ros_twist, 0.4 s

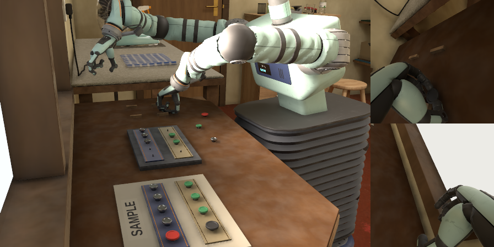R 679 -136 164, 0 0 -100, 91 42 0, 34, tips 12 8 93, 13 71 94, 6 36 62. L 474 -117 11, 0 0 -100, -61 79 0, 11, tips 14 -22 90, 15 -54 91, 6 -36 60. Base. Camera 926 990 406, -40 -85 -34, -91 42 0

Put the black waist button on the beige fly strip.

right_twist: {linear: {x: 0.000, y: 0.000, z: 0.000}, angular: {x: 0.00, y: 0.00, z: 0.00}}
right_gripper: {position: 0.034}
right_thumb: {thumb_x: 0.000, thumb_y: 0.000, thumb_z: 0.000}
right_index: {index_x: 0.000, index_y: 0.000, index_z: 0.000}
right_middle: {middle_x: 0.000, middle_y: 0.000, middle_z: 0.000}
left_twist: {linear: {x: 0.000, y: 0.000, z: 0.039}, angular: {x: 0.00, y: 0.00, z: 0.00}}
left_gripper: {position: 0.000}
left_thumb: {thumb_x: 0.000, thumb_y: -0.004, thumb_z: -0.001}
left_index: {index_x: -0.001, index_y: 0.006, index_z: 0.001}
left_middle: {middle_x: 0.000, middle_y: 0.000, middle_z: -0.008}
cmd_vel: {linear: {x: 0.000, y: 0.000}, angular: {z: 0.000}}
